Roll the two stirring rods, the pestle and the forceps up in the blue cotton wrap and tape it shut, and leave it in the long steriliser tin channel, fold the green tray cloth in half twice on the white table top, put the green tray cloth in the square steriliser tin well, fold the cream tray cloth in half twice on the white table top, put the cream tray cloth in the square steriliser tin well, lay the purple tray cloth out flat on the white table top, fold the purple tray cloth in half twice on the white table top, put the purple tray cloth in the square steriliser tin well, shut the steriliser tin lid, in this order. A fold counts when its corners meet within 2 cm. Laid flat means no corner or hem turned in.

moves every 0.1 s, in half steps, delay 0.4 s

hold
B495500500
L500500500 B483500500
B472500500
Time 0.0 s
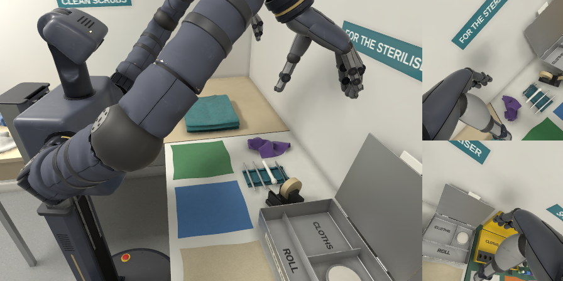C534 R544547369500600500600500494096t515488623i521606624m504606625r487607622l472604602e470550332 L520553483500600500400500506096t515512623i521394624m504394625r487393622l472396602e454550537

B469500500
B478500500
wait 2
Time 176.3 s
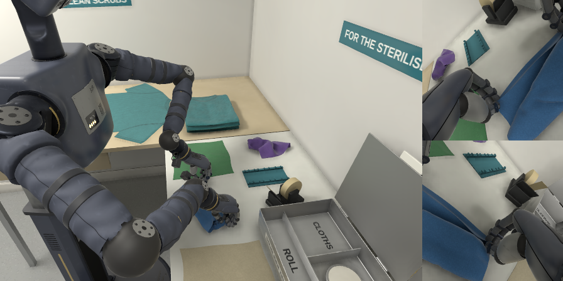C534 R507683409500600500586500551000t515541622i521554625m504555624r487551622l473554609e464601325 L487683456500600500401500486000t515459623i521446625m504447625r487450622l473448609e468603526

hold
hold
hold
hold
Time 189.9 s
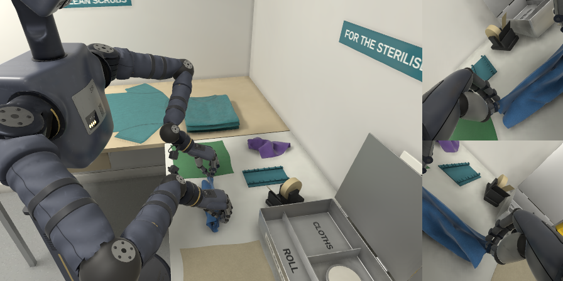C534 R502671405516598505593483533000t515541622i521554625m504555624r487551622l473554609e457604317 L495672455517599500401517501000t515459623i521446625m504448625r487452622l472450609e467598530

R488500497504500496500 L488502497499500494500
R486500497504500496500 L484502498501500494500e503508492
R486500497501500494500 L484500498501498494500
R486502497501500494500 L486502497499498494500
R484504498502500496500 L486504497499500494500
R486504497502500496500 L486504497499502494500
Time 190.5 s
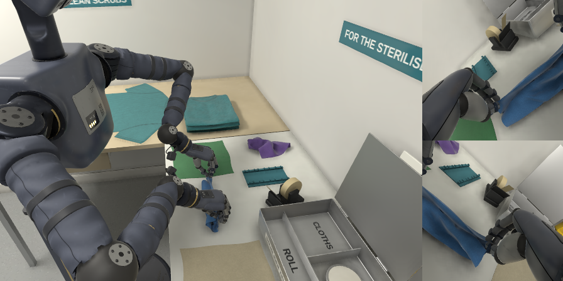C534 R501672405518598507592480533000t515541622i521554625m504555624r487551622l473554609e456605317 L493672454520598500402520501000t515459623i521446625m504448625r487452622l472450609e467599530

R486506497501500494500 L486506497499500494500
R485508495501500494500 L486508497501500494500
R487510495503500494500 L486508497501500494500
R488512497504500496500 L486510497499500494500
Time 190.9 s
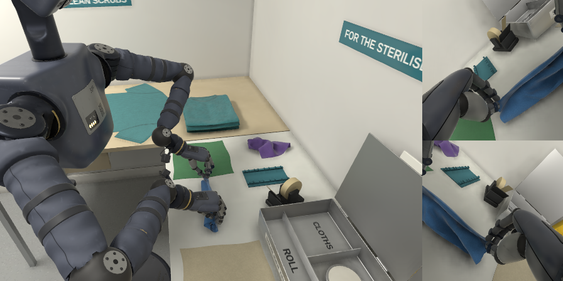C534 R498672404522597508591476533000t515541622i521554625m504555624r487551622l473554609e453607315 L490673454524597500403524500000t515459623i521446625m504448625r487452622l472450609e467601528

R486512499502500496500 L486514497499500494500
R486514499501500494500 L488514499
R488514497501500494500 L488514497500500496500
R490514497502500496500 L490512497499500494500e501512488
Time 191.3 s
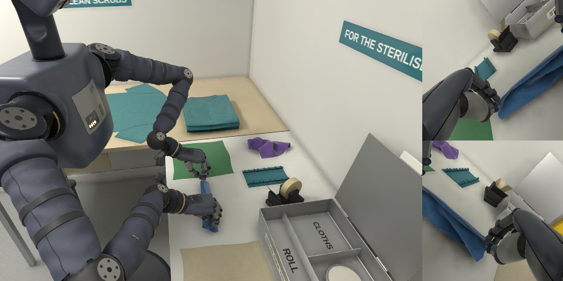C534 R495674403527596510590471532000t515541622i521554625m504555624r487551622l473554609e450610314 L487674453528596500404528500000t515459623i521446625m504448625r487452622l472450609e466605527

R490512497502500496500 L490512499501500494500
hold
R498502498 L498502500
R500500500 L500500500
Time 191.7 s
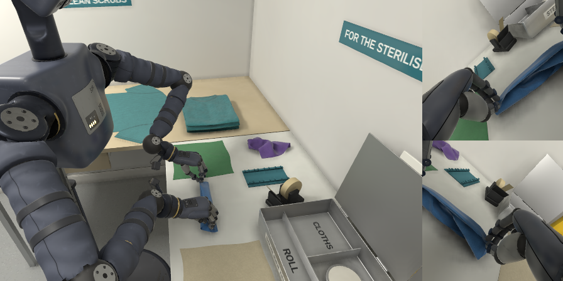C534 R492677403531595511589467532000t515541622i521554625m504555624r487551622l473554609e447613313 L484677453532595499405532500000t515459623i521446625m504448625r487452622l472450609e465609525

hold
hold
hold
hold
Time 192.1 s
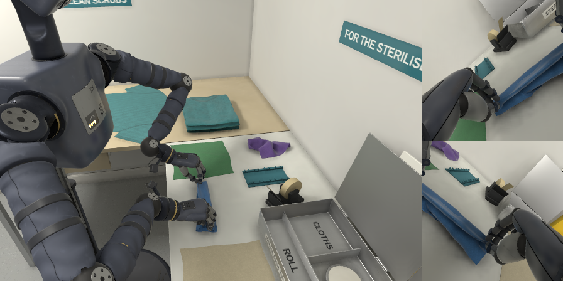C534 R491678403532594511588466532000t515541622i521554625m504555624r487551622l473554609e445614313 L484678453534594500406534501000t515459623i521446625m504448625r487452622l472450609e465610524

hold
hold
hold
hold
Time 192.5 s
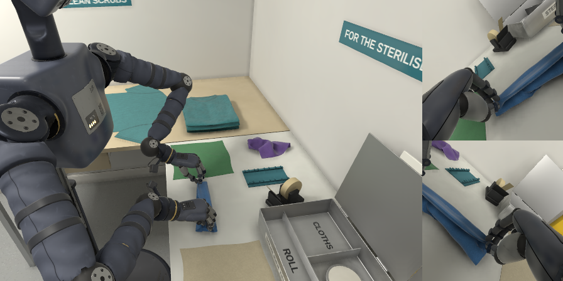C534 R491678403532594511588466532000t515541622i521554625m504555624r487551622l473554609e445614313 L484678453534594500406534501000t515459623i521446625m504448625r487452622l472450609e465610524

hold
hold
hold
hold
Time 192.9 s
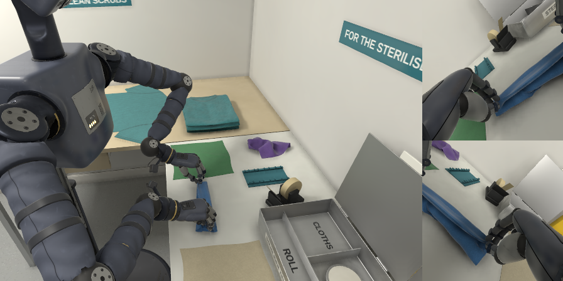C534 R491678403532594511588466532000t515541622i521554625m504555624r487551622l473554609e445614313 L484678453534594500406534501000t515459623i521446625m504448625r487452622l472450609e465610524

hold
hold
hold
hold
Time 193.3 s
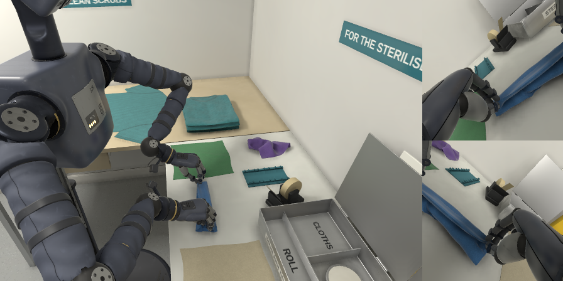C534 R491678403532594511588466532000t515541622i521554625m504555624r487551622l473554609e445614313 L484678453534594500406534501000t515459623i521446625m504448625r487452622l472450609e465610524

hold
hold
hold
hold
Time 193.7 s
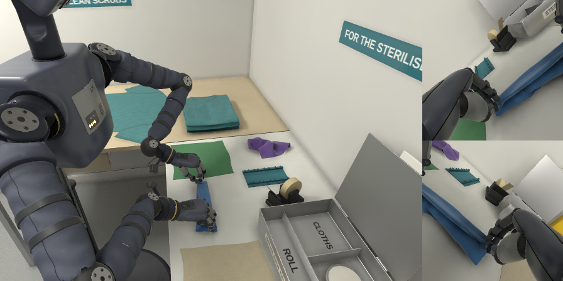C534 R491678403532594511588466532000t515541622i521554625m504555624r487551622l473554609e445614313 L484678453534594500406534501000t515459623i521446625m504448625r487452622l472450609e465610524

R498502500 L498502500500500502500
R498504500500500502500 L498504500
R498506500498500504500 L498506500498500504500
R498504498498500504500e508494503 L498506498498500504500
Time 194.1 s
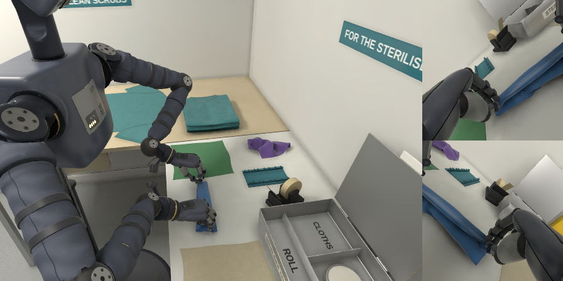C534 R491678403532594511588466532000t515541622i521554625m504555624r487551622l473554609e445614313 L484678453534594500406534501000t515459623i521446625m504448625r487452622l472450609e465610524

R496504498498500504500 L498504500500500504500
R496504500498500504500 L496504498500500504500
R496504500 L498504498500500504500
R496504500498500502500 L498506498500500504500
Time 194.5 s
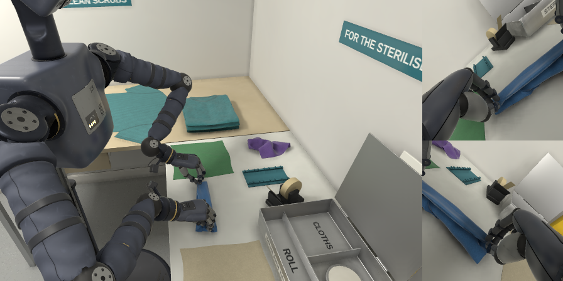C534 R491679403530595511589468532000t515541622i521554625m504555624r487551622l473554609e446614313 L483680453532595500405532500000t515459623i521446625m504448625r487452622l472450609e465610524

R496506498498500504500 L498506500500500504500
R498504500498500504500 L496506500500500504500
R498504500498500504500 L498504500
R496504500 L498504500498500502500
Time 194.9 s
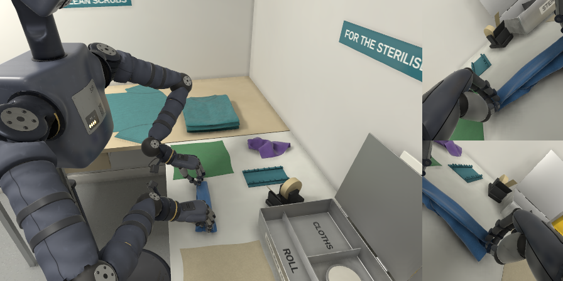C534 R490680403528596510590470532000t515541622i521554625m504555624r487551622l473554609e447614314 L483681452529596500404529501000t515459623i521446625m504448625r487452622l472450609e465610524

R498502500500500502500
L498500500500500502500
hold
L500500500
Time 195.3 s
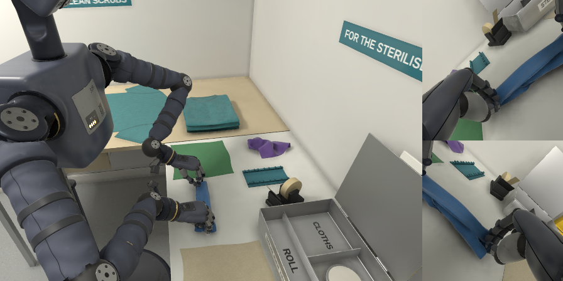C534 R489681403525596509591474533000t515541622i521554625m504555624r487551622l473554609e447613314 L482682452527596500404527500000t515459623i521446625m504448625r487452622l472450609e465611524

hold
hold
R498500498 L498500500
R496500498t500501500i500499499m500501500r500502500l499502500 L496500500t501497499i500503499m500499500r500498500l500498501
R494502499t500495501i500503500m500504500r500507500l499506500 L496500498t501503500i500497499m500495500r500492500l499493501
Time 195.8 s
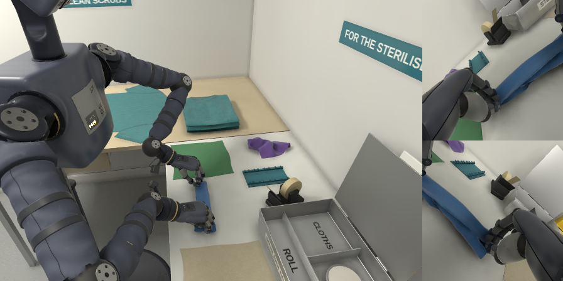C534 R489681403524597509591474533000t515541622i521554625m504555624r487551622l473554609e447613314 L482682452526597500403526500000t515459623i521446625m504448625r487452622l472450609e465610524

Rt500491502i500507501m500506501r500508499l500508500 L496502498t501508501i500493500m500491501r500486501l500489500
R496500498t500491502r500508500l500508500 L496502500t500510501i500492500m500491500r500491500l500492500
R496500498m500503501r500506500l500506500 L496500500t500507501r500493500l500494500
Rl500503500 L496500500m500498500l500495500
R496500498 L496500498
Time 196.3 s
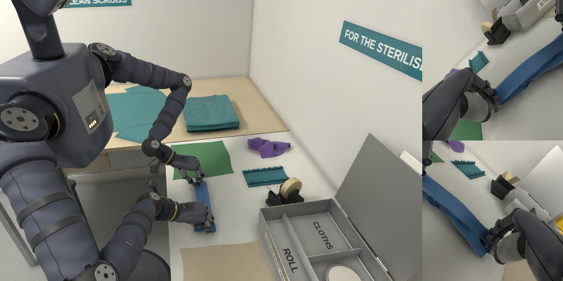C534 R488681402524597509591474533000t515541622i521555624m504556624r487553622l472556609e447614314 L481682452526597500403526500000t515459623i521446625m504447625r487450622l472447610e465611524

hold
hold
hold
hold
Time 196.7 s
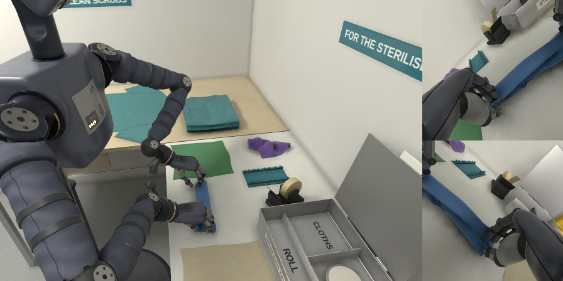C534 R488681402524597509591474533014t515532624i521561626m504561625r487562622l472564609e446614313 L480682452526597500403526500015t515468624i521438625m504438625r487439622l472438609e464611524

R494500499 L492500501
R488500497498500502500 L486500499500500502500
R483500496498500504500 L482500500500500504500e504500496
R483500494498500504500 L482498498500500504500
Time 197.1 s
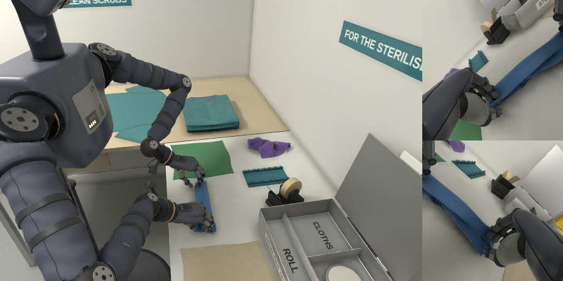C534 R487681402524597509591474533015t515532624i521561626m504562625r487563622l472564609e446614313 L480682452526597500403526500015t515468624i521438625m504438625r487438622l472435609e464611524

R483500494498500504500 L484498498500500504500
R485496493498500504500 L484496500501500506500
R489484493497500508500 L484484506499500508500
R495472488495500511500e513468491 L487472511499500512500
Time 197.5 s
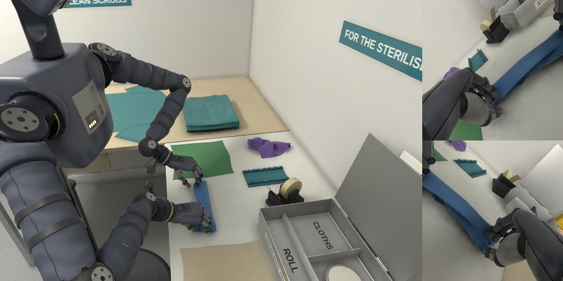C534 R485681401523597508591476533015t515532624i521561626m504562625r487563622l472564609e445614313 L477682452524597500403524500015t515468624i521438625m504438625r487438622l472435609e464612524

R503462488495500513500 L491464515499500514500
R507460487495500513500 L496462517499500512500
R507466489497500510500 L497466514501500510500
R505474491497500506500 L497474510501500508500
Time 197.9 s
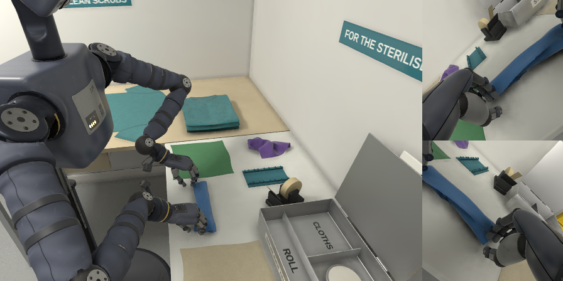C534 R482680400518598507592480533015t515532624i521561626m504562625r487563622l472564609e445612311 L473681452520598500402520500015t515468624i521438625m504438625r487438622l472435609e464611525

R502486496498500504500 L499486506
L500496502500500502500
hold
hold
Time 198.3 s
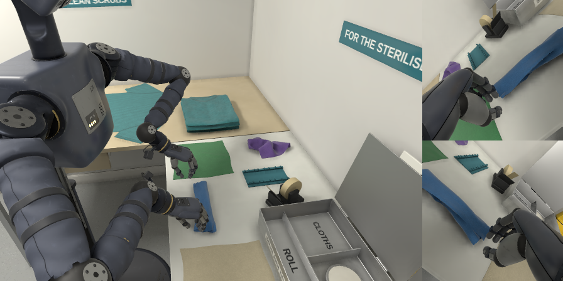C534 R482672397510599504594489534015t515532624i521561626m504562625r487563622l472564609e447604309 L472673456511599500401511500015t515468624i521438625m504438625r487438622l472435609e463605530

hold
hold
R510492503502498496500t500496500i500504500m500504500r500503500l500504500
R523482508503498492500
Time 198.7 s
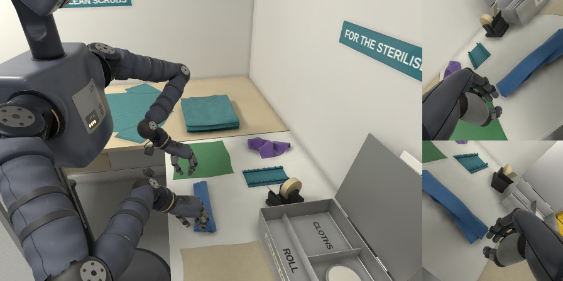C534 R482670396508600503594491534015t515532624i521561626m504562625r487563622l472564609e448603308 L472671457509600500400509501015t515468624i521438625m504438625r487438622l472435609e463603532

R537472512505498487500
R548464517507496485500e515486505
R558456520508494481500e517482504 Le506496495
R567448523510494477500e515486507 L500500500
R571448525510494477500e517486508
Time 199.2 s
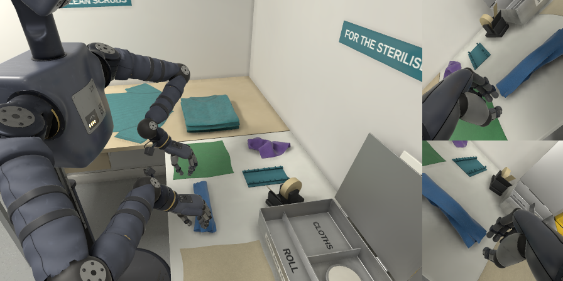C534 R485669397511599504593488534020t515529624i521564626m504564625r487565622l472567609e448603308 L472671457509600500400509501015t515468624i521438625m504438625r487438622l472435609e463603532

R571452525510494477500
R573458529510492477500
R574468531510492479500
R574476533512494479500
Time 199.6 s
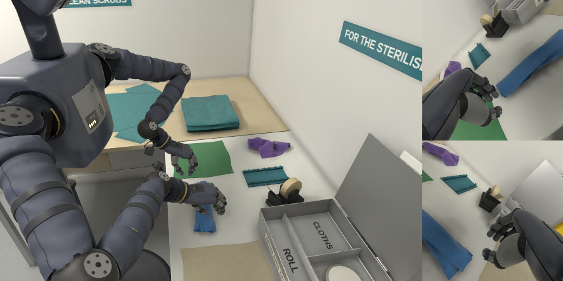C534 R498659402525596511589473537022t515528624i521565626m504565625r487566622l472568609e451599309 L472671456509600500400509500015t515468624i521438625m504438625r487438622l472435609e464603531

R572484533512494479500e517518528
R570490535510494479500
R566494533510494481500
R551508529507496487500
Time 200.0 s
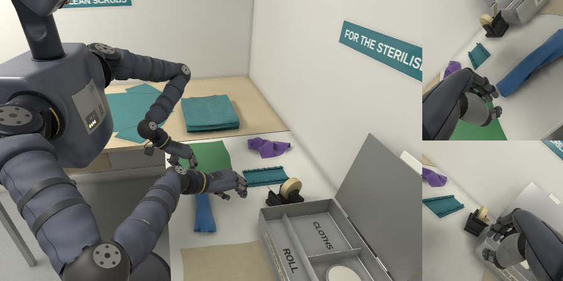C534 R515649408540590519581456539022t515528624i521565626m504565625r487566622l472568609e455599313 L472671456509600500400509500015t515468624i521438625m504438625r487438622l472435609e464603531

R538518520503498494500
R526520513
R515518509502500498500
R507512505
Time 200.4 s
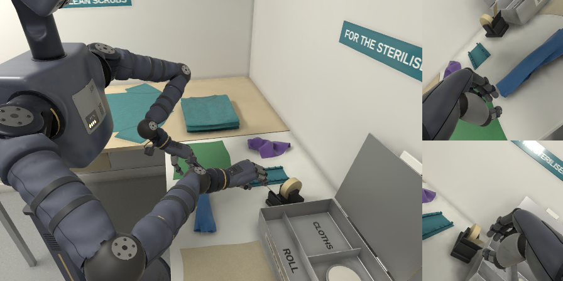C534 R531646416551581528571442539022t515528624i521565626m504566625r487566622l472568609e459604320 L472671456509600500400509500015t515468624i521438625m504438625r487438622l472435609e464603531

hold
hold
hold
R506508501e505500506
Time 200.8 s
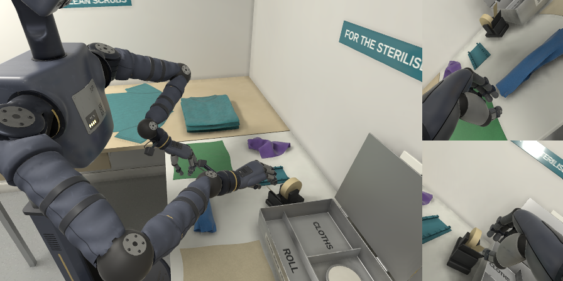C534 R538650419554579530569439539022t515528624i521565626m504566625r487566622l472568609e460608325 L472671456509600500400509501015t515468624i521438625m504438625r487438622l472435609e464603531

R511518505e505506512
R515522507e504512516
R515522509
R513520509
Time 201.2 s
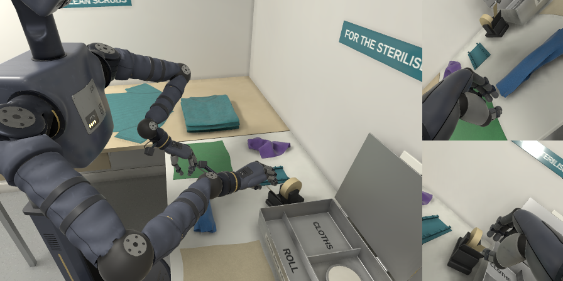C534 R538651420554579530569438538022t515528624i521565626m504566625r487566622l472568609e460609325 L472671456509600500400509501015t515468624i521438625m504438625r487438622l472435609e464603531

R511516507
R506508503
hold
hold
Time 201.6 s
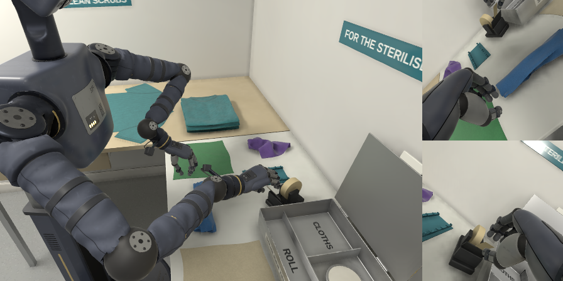C534 R542656421554579530569438538022t515528624i521565626m504566625r487566622l472568609e461611329 L472671457509600500400509501015t515468624i521438625m504438625r487438622l472435609e464603531

Rt500505500i500495500m500495500r500496500l500495500
Rt500506500i500494500r500495500
Ri500494500m500495500r500495500l500494500
Rt500505500i500494500m500494500r500495500l501494500
Rt500504500i500494500m500495500r500495500l500494500
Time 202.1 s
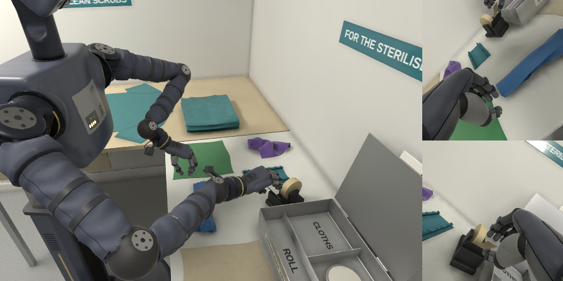C534 R543657422554579530569438538022t515528624i521565626m504565625r487565622l472568609e462613331 L472671456509600500400509501015t515468624i521438625m504438625r487438622l472435609e464603531

Rt500504500i500494500m500494500r500495500l500494500
Rt500504500i500494500m500494500r500495500l500494500
Rt500504500m500495500r500495500
Rt500504500i500496499m500496500r500495500l501496500
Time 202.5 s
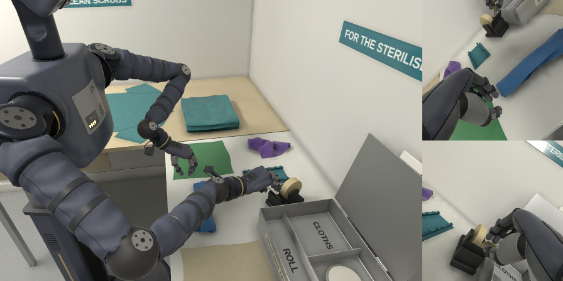C534 R543657422554579530569438538008t515535624i521558626m504558626r487559622l472560609e462613331 L472671456509600500400509501015t515468624i521438625m504438625r487438622l472435609e464603531

Rt500505500i500494498m500494499r500494500l500495500
Rt500506500r500495500
Rt500507500
Rt500504498i499497499m500499499
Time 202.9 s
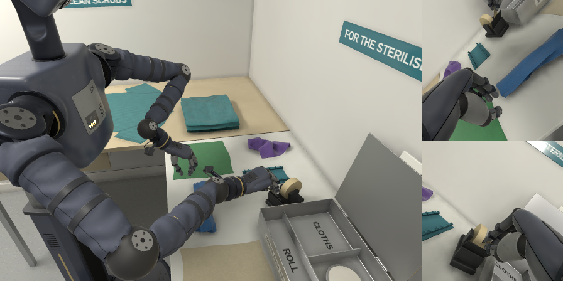C534 R543657422554579530569438538000t515539625i521552626m504552626r487553622l472554610e461613331 L472671456509600500400509501015t515468624i521438625m504438625r487438622l472435609e464603531

Rt501509496i498494498m500497498
Rt501514496i498491497m501495498
R508498503t501514496
R517496508
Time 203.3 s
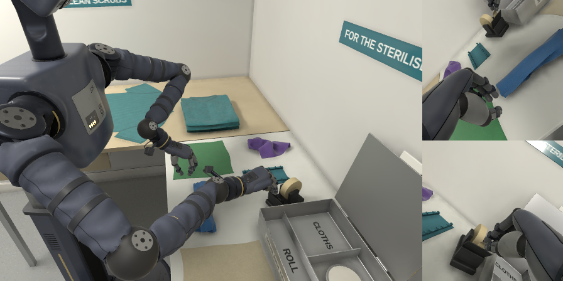C534 R543657422554579530569438538000t515541626i522551626m504549626r487547622l472549610e461613331 L472671456509600500400509501015t515468624i521438625m504438625r487438622l472435609e464603531

R519494512i499491497
R519492512
R519492510
R517492510
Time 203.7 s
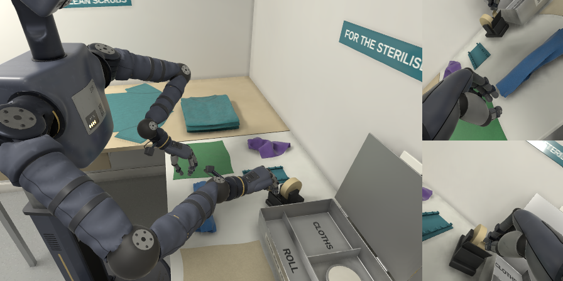C534 R544657422554579530569438538000t515541626i521551626m504549626r487547622l472549610e462613331 L472671456509600500400509501015t515468624i521438625m504438625r487438622l472435609e464603531

R515494509
R513494507
R513492509
R513490507
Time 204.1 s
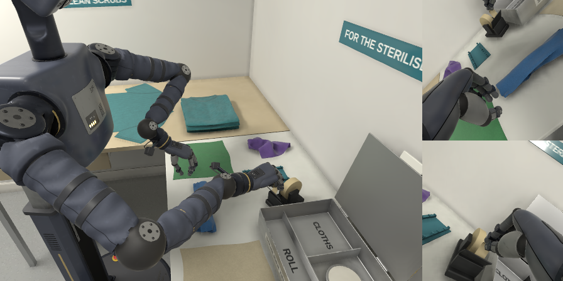C534 R548656425554579530569438538000t515541626i521551626m504549626r487547622l472549610e464612335 L472671457509600500400509500015t515468624i521438625m504438625r487438622l472435609e464603531

R509484505
R504478502e510480499
R498478500e510478495
R496476498e505480491
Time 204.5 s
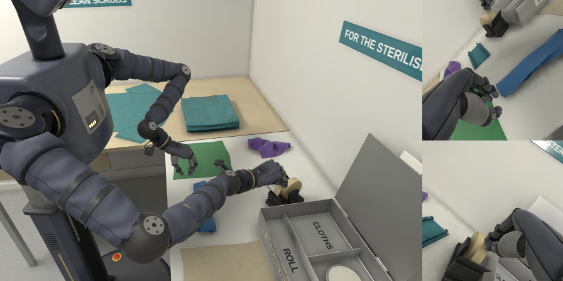C534 R551655427554579530569439538000t515541626i521550626m504549626r487547622l472549610e466611337 L472671456509600500400509501015t515468624i521438625m504438625r487438622l472435609e464603531

R498478496e505482491
R500480496
R498490498
hold
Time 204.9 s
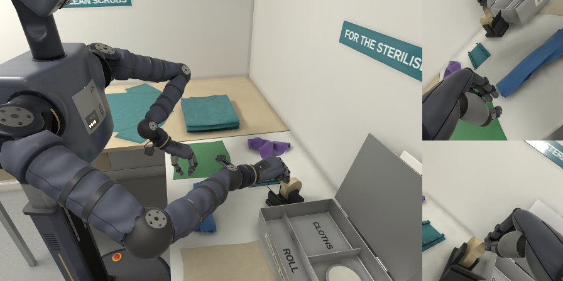C534 R552650427554579530569438538000t515541626i521550626m504548626r487547622l472549610e468607337 L472671456509600500400509501015t515468624i521438625m504438625r487438622l472435609e464603531

hold
hold
R492498501500502500500 L502498500500504500500t500495500i500504500m500504500r500505500l500505500
R484498498502504498500 L504498500500510498500t500494500i500505500m500505500r500506500
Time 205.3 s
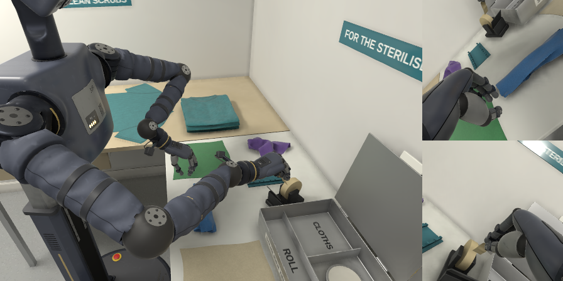C534 R552647426554579530569438538000t515541626i521550626m504548626r487547622l472549610e469604336 L472671456509600500400509501015t515468624i521438625m504438625r487438622l472435609e464603531

R475498495502504498500 L506496501500516498500i500505500m500505500l500505500
R467498493502504498500 L508496501500522498500t500497499i500502499m500501499
R461498492502506496500 L510494501498526496500t500493498i500504499m500502499
R459498492502508496500 L512494501498526496500t500498499i500501500m500501500
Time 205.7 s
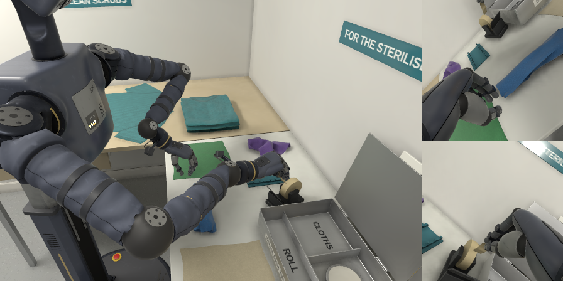C534 R551646427554579529569438538000t515541626i521550626m504548626r487547622l472549610e469604335 L472671456509600500400509503011t515466625i521440625m504440625r487440622l472438609e464602532

R459498492502508496500e486510485 L512494501498526496500t500495499i500503500m500502500e471480533
R459498494502506496500 L512494503498528496500t501496499i500503499e469480531
R459498494502506498500 L510494503498528496500t501495499e475476527
R459498492502508498500 L512494501500528496500t500505502i500498501m500499501e475480527
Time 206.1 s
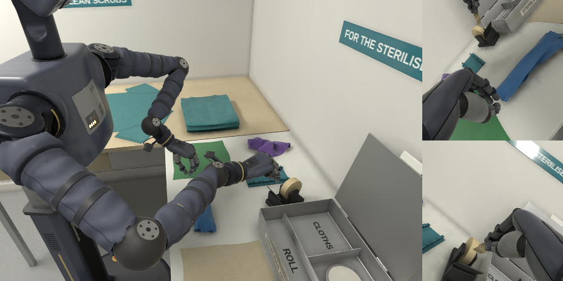C534 R543646425558577528569436534000t515541626i521550626m504548626r487547622l472549610e465608332 L474670457511599497403511520001t515460623i521445625m504444624r487444622l472441609e461597536

R457498492502508496500 L512496501500528496500i500498501e469486529
R457500492502506496500 L512496501498528496500
R455504493502506496500 L514494497498528496500
R453508493502508496500 L513496493498528498500
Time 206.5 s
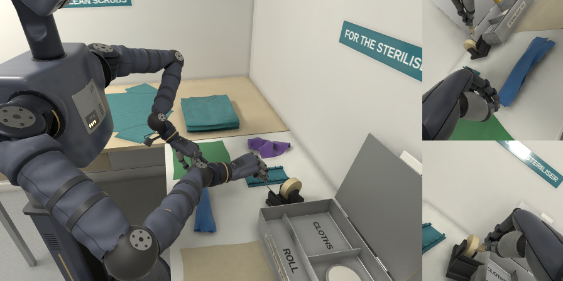C534 R534645423561575526569434529000t515541626i521550625m504548626r487547622l472549610e462610329 L477669457513599494409514540000t516457623i521446625m504445625r487444622l472441609e456592543

R449514493502508496500 L515498486498526498500
R445520492502508496500e476528496 L514498482498526496500
R439530492502508496500e472530497 L513500474496528496500
R435536493501508494500e466536502 L515500470496528498500
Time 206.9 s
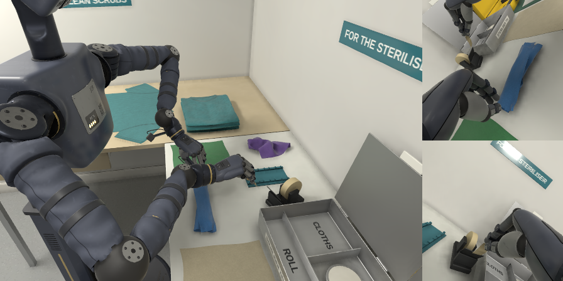C534 R524646422565572523568431525000t515541626i521550625m504548626r487547622l472549610e457614326 L480668456514599490421517558003t515462625i521444626m504444626r487444622l472441609e451589547

R433538493501508494500e464538502 L517500466496528498500
R431540493502508496500e462538504 L516502464496526496500
R431540493502508496500e460538506 L516502464496526496500
R433540493501508494500e461536508 L517502466496528498500
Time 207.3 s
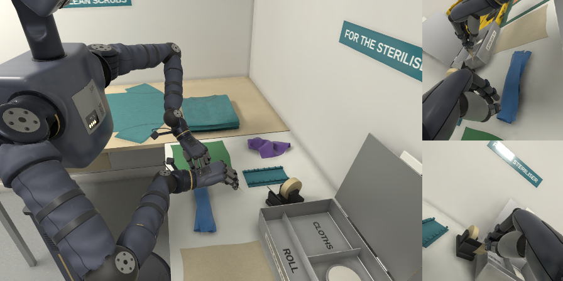C534 R512651420569570520567428519000t515541626i521550625m504548626r487547622l472549610e452621326 L483668451513598485435520573003t515462625i521444626m504444626r487444622l472441609e453586547

R437538492499508494500e463532508 L515502468498526498500
R445534494500506496500e467526509 L513502471498522498500
R459524496502504498500e475520507 L510500479498516498500
R472516497500504498500e484514506 L507500487498510498500
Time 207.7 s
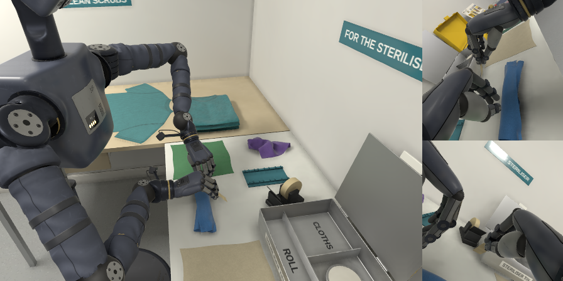C534 R496659418572567517565426514000t515541626i521550625m504548626r487547622l472549610e443629326 L486668443511597479452523584003t515462625i521444626m504444626r487444622l472441609e460584542

R486508499 L503500494498506498500
hold
L500500500
hold
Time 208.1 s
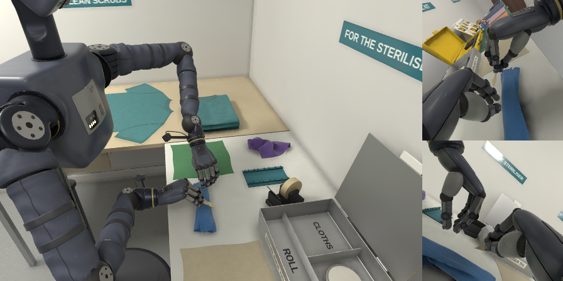C534 R486665417575564514564424511000t515540626i521550625m504548626r487547622l472549610e436635328 L489669437509597477466525590003t515462625i521444626m504444626r487444622l472441609e466582536

hold
hold
hold
hold
